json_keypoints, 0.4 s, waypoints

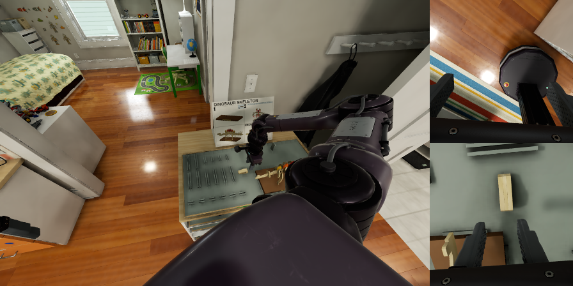R 327 -481 919, -1 0 -100, 87 -49 -1, 36. L 421 276 1220, 0 0 -100, 0 -100 0, 110. Base. Head -40 48. Camera 115 -52 1587, 51 -43 -75, -64 -77 0
{"right": {"points": [328.1, -481.2, 1039.3, 302.6, -467.1, 919.5, 351.6, -494.7, 919.1]}, "left": {"points": [420.6, 275.5, 1340.0, 420.6, 210.6, 1219.9, 420.5, 340.6, 1220.0]}, "base": [0.0, 0.0, 0.000], "head": [-0.697, 0.839]}

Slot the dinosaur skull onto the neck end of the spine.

{"right": {"points": [340.6, -473.2, 985.8, 316.6, -459.2, 865.7, 365.4, -487.0, 865.8]}, "left": {"points": [420.1, 275.3, 1340.1, 420.1, 210.3, 1220.1, 420.0, 340.3, 1220.1]}, "base": [-0.1, 0.0, 0.000], "head": [-0.696, 0.839]}
